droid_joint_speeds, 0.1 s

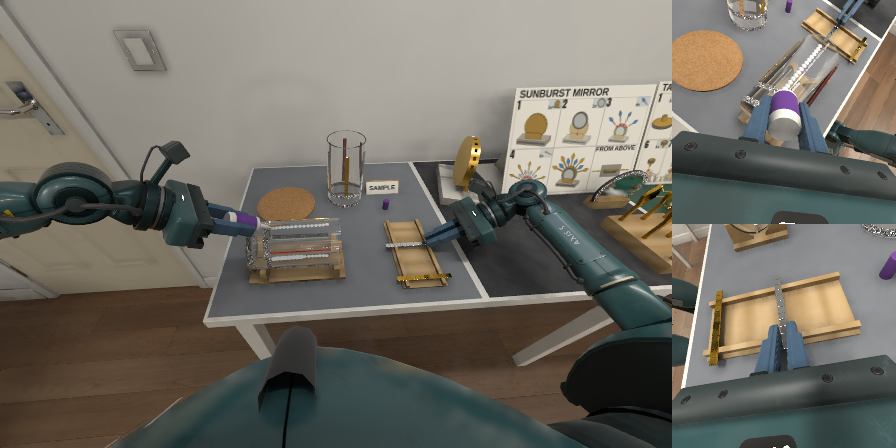R joints 21 50 -13 84 -74 87 -81, 453 -292 29, 6 82 -57, 100 -7 1, 9. L joints 100 64 -105 123 -79 34 -13, 437 113 156, 31 -69 -65, -91 -41 0, 31. Torso joints 333. Base. Head -8 45. Camera 110 -11 463, 70 -10 -71, -14 -99 0

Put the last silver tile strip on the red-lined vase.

[0.00, 0.00, 0.00, 0.00, 0.00, 0.00, 0.00, 0.94, 0.00, 0.01, 0.01, -0.01, 0.03, 0.02, -0.03, 0.77, 0.000, 0.000, 0.000, 0.00, 0.00, 0.00]
